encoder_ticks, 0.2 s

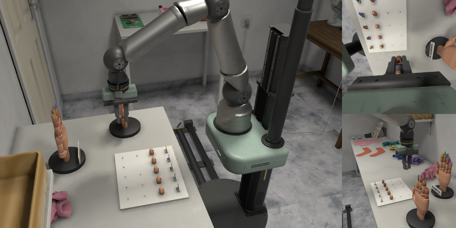R joints -7 15 3 101 -1 64 102, 509 85 196, 0 1 -100, 100 -2 0, 17. Torso joints 416. Camera 561 989 841, -20 -79 -58, -97 24 0
1967,2220,2087,3197,2042,2774,3205,17,416

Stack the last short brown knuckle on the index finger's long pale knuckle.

2013,2192,2065,3203,2044,2798,3132,0,417
